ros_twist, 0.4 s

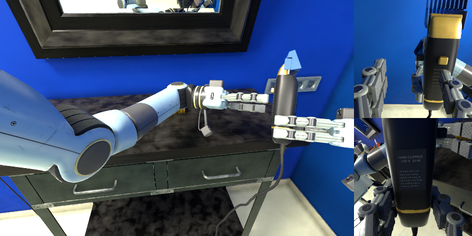R 528 72 137, -24 96 -15, 83 12 -55, 39. L 585 121 160, 25 -96 12, -82 -15 55, 68. Camera 144 54 362, 67 51 -54, 60 -80 0

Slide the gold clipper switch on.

right_twist: {linear: {x: 0.000, y: 0.000, z: 0.000}, angular: {x: 0.00, y: 0.00, z: 0.00}}
right_gripper: {position: 0.030}
left_twist: {linear: {x: 0.005, y: -0.017, z: 0.004}, angular: {x: -0.02, y: 0.02, z: 0.00}}
left_gripper: {position: 0.068}
